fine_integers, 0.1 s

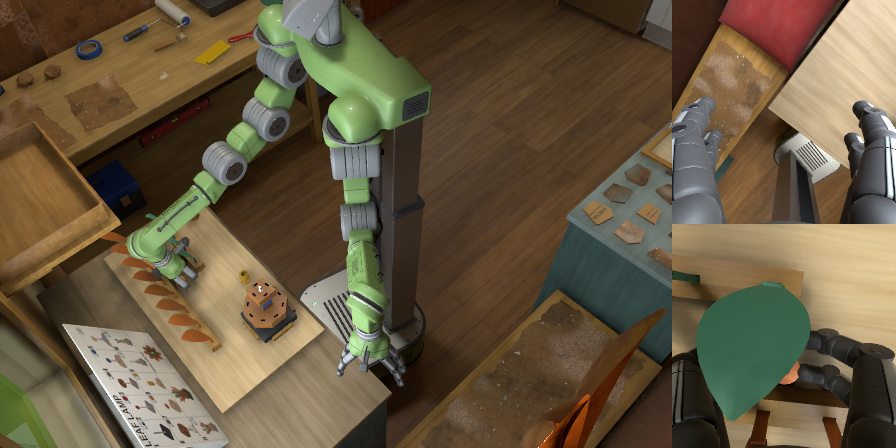R 558 -68 29, -21 -8 -98, -38 93 0, 18, tips 18 -21 130, 18 13 129, -18 20 130, -18 -19 130. L 237 535 189, 8 18 -98, 77 -64 -5, 126, tips 18 74 147, 18 -74 147, -18 -74 147, -18 74 147. Base. Camera 502 1039 1540, -23 -56 -80, -88 46 -6
55839,-6803,2866,5590,-28672,635,1797,1829,-2102,12955,1842,1295,12872,-1842,2025,13013,-1842,-1944,13040,23682,53513,18888,-27202,-12646,-2343,12610,1842,7400,14657,1842,-7408,14654,-1843,-7408,14653,-1842,7407,14654,0,0,0

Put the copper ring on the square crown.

55829,-5194,4738,5591,-28657,623,1772,1828,-2109,12965,1842,1269,12856,-1842,1509,12829,-1842,-1454,12842,23646,53517,18889,-27213,-12654,-2350,12610,1842,7400,14657,1842,-7409,14653,-1842,-7409,14653,-1842,7408,14654,4,1,0
